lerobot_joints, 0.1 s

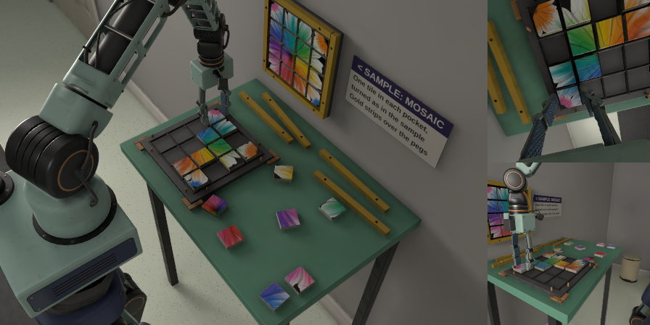R joints -19 57 15 89 -21 37 -46, 508 262 39, 0 0 -100, -100 0 0, 54. Torso joints 438. Base. Camera -58 -628 1035, 39 53 -75, 80 -60 0
{"j1.pos": -18.6, "j2.pos": 57.0, "j3.pos": 14.6, "j4.pos": 89.2, "j5.pos": -21.0, "j6.pos": 36.6, "j7.pos": -45.9, "grip.pos": 39, "t1.pos": 438.1, "forward.pos": 0.0, "left.pos": 0.0, "turn_left.pos": 0.0}

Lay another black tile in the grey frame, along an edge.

{"j1.pos": -18.5, "j2.pos": 56.7, "j3.pos": 14.7, "j4.pos": 89.3, "j5.pos": -20.9, "j6.pos": 36.8, "j7.pos": -46.0, "grip.pos": 44, "t1.pos": 438.1, "forward.pos": -0.2, "left.pos": -0.1, "turn_left.pos": 0.0}
